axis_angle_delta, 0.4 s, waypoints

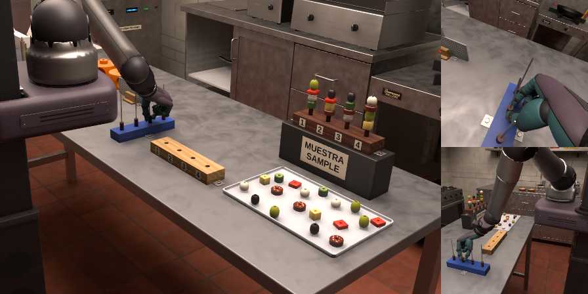R 425 302 50, -4 37 -93, 99 11 0, 1, tips 15 35 125, 16 58 126, 6 44 74, -10 40 66, -21 39 59. Base. Camera -319 -1090 657, 54 74 -41, 82 -57 5

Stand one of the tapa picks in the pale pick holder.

position: 0.0 0.0 1.0; rotation: -0.89 -0.15 -0.42 0.7; gripper: 0.1; thumb: 0.1 1.0 -0.3; index: 0.1 -0.8 -0.2; middle: 0.0 0.0 -0.5; ring: 0.0 0.0 -0.5; little: 0.1 0.0 -0.4
base: 0.0 0.0 0.0
